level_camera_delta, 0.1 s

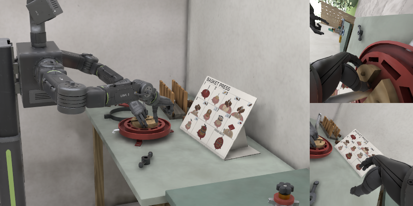R 37 619 1753, 13 96 24, 72 -26 65, 59, tips 12 4 105, 20 75 105, 6 75 106, -9 34 55, -18 33 50. L -52 773 2078, 44 89 14, -30 -1 95, 47, tips 13 -8 104, 20 -66 105, 5 -70 105, -9 -36 47, -18 -35 43. Base. Camera 847, 0 31 95, 100 -1 0

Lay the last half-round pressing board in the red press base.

R500500500500500500501t500500500i500500500m500500500r500500499l500500500 L500500500500500500506t500503500i500496500m500496500r500501500l500500500 B500500500
